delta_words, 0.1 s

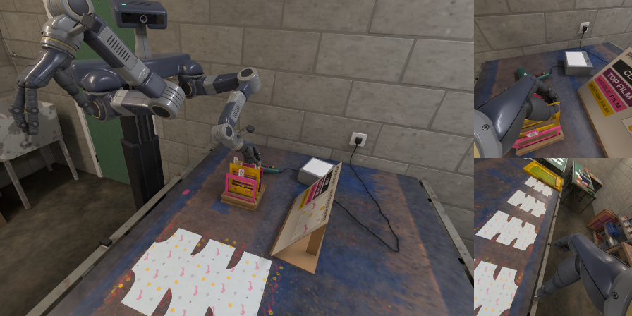R -368 202 476, 15 99 -3, -51 5 -86, 96, tips 15 -12 123, 21 106 124, 4 106 125, -13 107 122, -28 104 102. L 119 550 889, 52 82 -23, -34 -5 -94, 0, tips 15 -41 124, 25 -53 125, 6 -54 125, -10 -40 60, -21 -39 54. Base. Camera 790, 2 51 86, 100 -5 0

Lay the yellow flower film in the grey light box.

R right 0 tipaway 0t500500500 L right 23 up 38 away 1 tipnear 2 ccw 1 tipleft 2t506458474i493520489m498519488r500500498l500500499 B500500500
